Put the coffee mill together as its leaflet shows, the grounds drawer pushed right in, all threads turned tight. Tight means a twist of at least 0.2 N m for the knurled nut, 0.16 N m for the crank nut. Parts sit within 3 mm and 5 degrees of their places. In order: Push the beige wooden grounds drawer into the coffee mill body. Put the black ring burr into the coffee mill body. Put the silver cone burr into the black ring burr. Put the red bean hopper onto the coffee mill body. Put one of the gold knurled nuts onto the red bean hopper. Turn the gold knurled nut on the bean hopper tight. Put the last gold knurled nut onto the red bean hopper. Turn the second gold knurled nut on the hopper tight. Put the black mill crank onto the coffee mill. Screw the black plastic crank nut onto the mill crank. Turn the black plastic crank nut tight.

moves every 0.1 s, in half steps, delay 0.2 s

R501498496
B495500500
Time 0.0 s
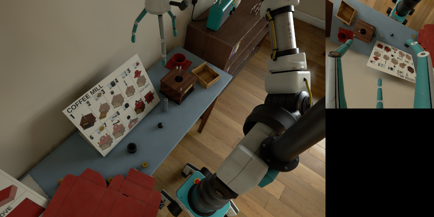C559 R501628393500600500429500430175t500404700i583548700m417548700e588572403

B482500500
B468500501
B463500501
B469500501
B483500500
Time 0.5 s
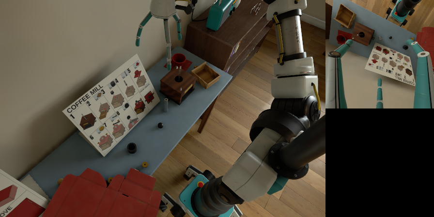C559 R508628386500600500429500430175t500404700i583548700m417548700e593572398

hold
hold
R499498498
hold
hold
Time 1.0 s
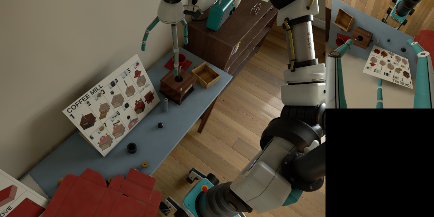C559 R512628382500600499429500430175t500404700i583548700m417548700e599572392

hold
R513514516500488500500t500502500i498499500m502499500
R528530536500476500500t500508500i493496500m507496500
R547552566500462500500t500512500i490494500m510494500
R561566584500452500500t500511500i490494500m510494500
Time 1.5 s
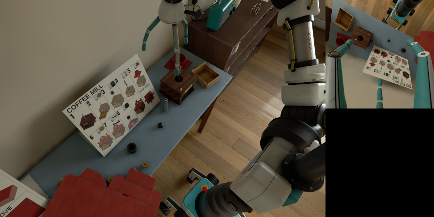C559 R513629383500600500431500427175t500405700i582547700m418547700e599573392

R569574596500444500500t500511500i490495500m509495500
R572578599502440500500t500511500i490495500m510495500
R572578599502440500500t500511500i491495500m509495500e574564535
R572580599502440500500t500511500i491494500m509494500e571560528
R572578599502440499500t500511500i491494500m509494500
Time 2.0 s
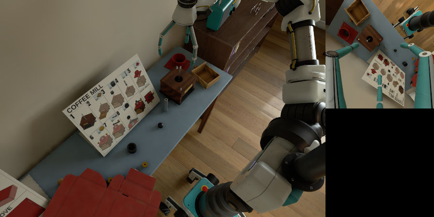C559 R526644402500600499463499407138t500425700i565538700m435538700e613584401

R572580599502440499500t500511500i490494500m510494500
R570578598502440500500t500511500i490495500m510495500
R570580598500440500500t500511500i490494500m510495500
R570582598500442500500t500511500i490494500m510494500
R569588596502444500500t500512500i490494500m510494500
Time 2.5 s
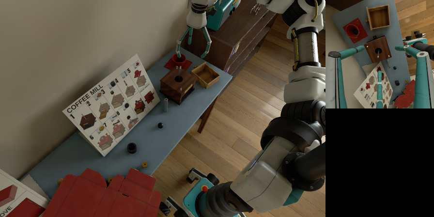C559 R541662424500600500506500400103t500442700i550529700m449529700e627597407

R564600590502446500500t500512500i490494500m510494500e542550504
R561610584502448499500t500512500i490494500m510494500
R557620576502452499500t500504499i494497499m506497499
R552624571502456500500t500515497i480489496m520489496
R543622558502464500500t500502500i497499500m503498500
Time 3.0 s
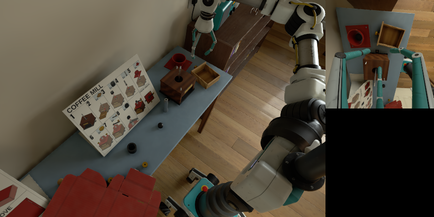C559 R555683445500600499545499411067t500461700i535520700m465520700e636609408

R534614546502472500500t500511499i489493498m511493498
R520594526502482500500t500494502i508504502m492504502
R512572511m495503501
R504540501
Rt500498500
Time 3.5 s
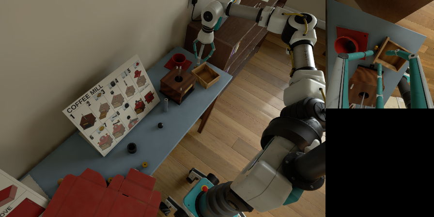C559 R563708456500600499564499423049t500468699i526515699m473515699e638619410

hold
hold
R501498496
hold
R501496496
R500494494
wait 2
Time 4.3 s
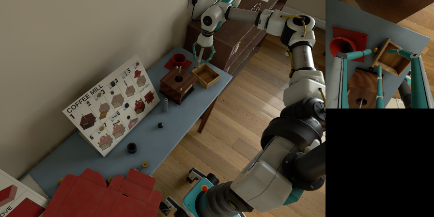C559 R563711456500600500564500424059t500463700i531518699m469518699e638621410

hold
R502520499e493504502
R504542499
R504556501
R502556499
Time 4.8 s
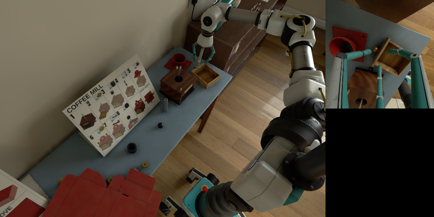C559 R563714456500600500564500424059t500463700i531518699m469518699e638621410

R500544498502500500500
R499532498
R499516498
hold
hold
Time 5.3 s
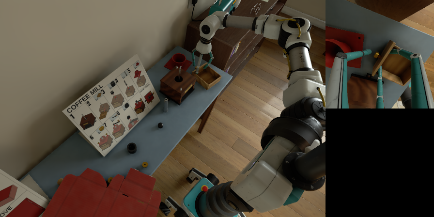C559 R564723456500600500564500424060t500463700i532519700m469519699e637624410

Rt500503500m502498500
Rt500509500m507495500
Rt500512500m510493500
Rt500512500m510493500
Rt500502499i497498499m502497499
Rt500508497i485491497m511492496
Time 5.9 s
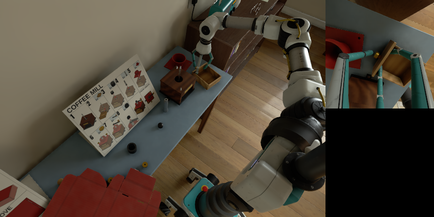C559 R564724456500600500565500424051t500472700i532519700m473517700e637625410

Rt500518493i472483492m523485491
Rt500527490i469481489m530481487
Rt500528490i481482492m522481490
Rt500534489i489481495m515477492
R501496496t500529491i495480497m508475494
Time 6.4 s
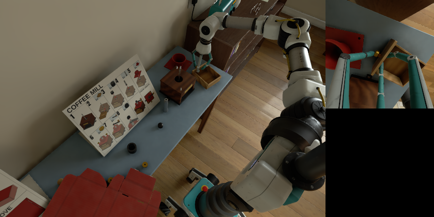C559 R564724456500600500564500424028t500475698i513514696m490514696e637625410

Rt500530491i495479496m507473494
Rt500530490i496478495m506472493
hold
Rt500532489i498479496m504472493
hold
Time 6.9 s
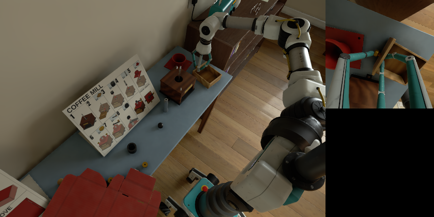C559 R564724456500600500564500424024t500474699i510512696m493512696e637625410

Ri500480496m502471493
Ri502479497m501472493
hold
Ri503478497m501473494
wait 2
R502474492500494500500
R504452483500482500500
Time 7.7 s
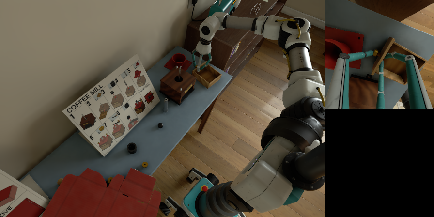C559 R564724456500600500564500424024t500472699i511510696m492510696e637625410

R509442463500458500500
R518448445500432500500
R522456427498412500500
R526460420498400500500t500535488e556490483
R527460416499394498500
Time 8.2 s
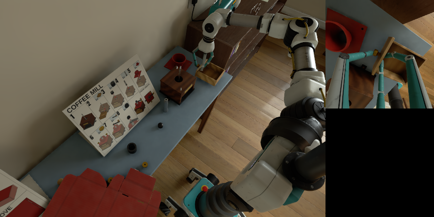C559 R566716450500600501583501444025t500472699i512509697m493510696e642623409

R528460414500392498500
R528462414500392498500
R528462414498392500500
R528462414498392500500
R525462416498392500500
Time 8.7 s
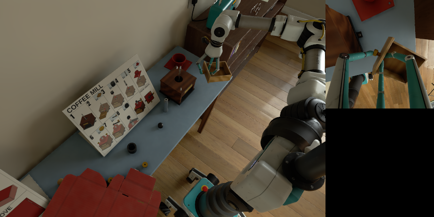C559 R572708433500600501598500518024t500472699i512509697m493510696e654621405

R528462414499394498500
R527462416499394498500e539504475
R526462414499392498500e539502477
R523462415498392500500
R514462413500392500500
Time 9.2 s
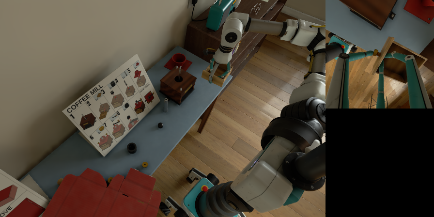C559 R578701415500600500556500583024t500472699i512509697m493510696e664623400

R504462412500392500500
R485460412500394498500
R471462412499396498500
R461464416499402498500t499536487i502480496m501474494e462470521
R462470422498410500500
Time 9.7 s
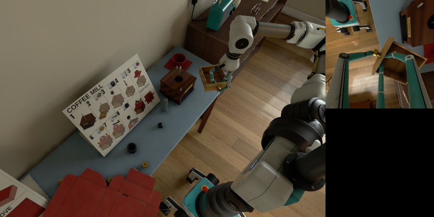C559 R579693397499600501480499598024t500472699i512509697m493510696e668623397

R469488436500428500500
R477514451500446500500
R485556469500468500500
R494594484500482502500
R498622491e499534504
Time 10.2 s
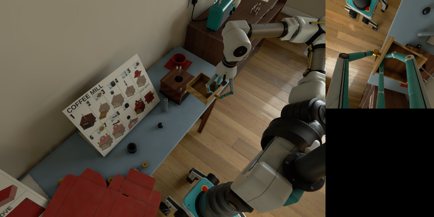C559 R572691383500600500430500572025t500472699i512509697m493510696e658617402

R501626496e497530503
R500608498500500500500
R500580498
R501546496
hold
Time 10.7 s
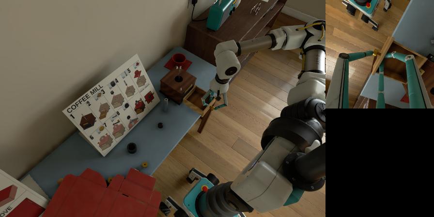C559 R571715382501600500427501568025t500472699i513509697m493510696e655622405

hold
hold
R499496498
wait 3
R499498498
hold
R499498498
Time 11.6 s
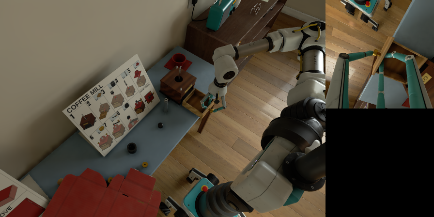C559 R571719382500600500427501568025t500472699i512509697m493510696e653624405

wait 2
R496498507497508503500
R492498515494516507500
R492500516494516507500
R493500511
R493504504
R494506500m500474495
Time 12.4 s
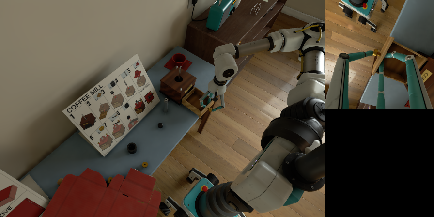C559 R570720384498600497431501573025t500472699i512509697m493510696e655625404

R493506502502500500500
R493502502
R488500499
R485498494
R483496494
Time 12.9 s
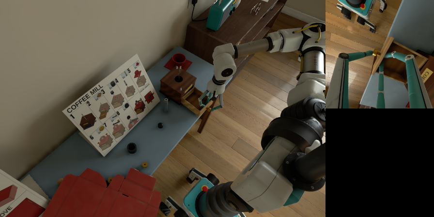C559 R569721386497600497432501574024t500471699i513508696m493510696e654625405

R486496499
R486496507502496500500i502484497m499477495
R485496517501494502500
R483494525501492502500
R482494529501492502500
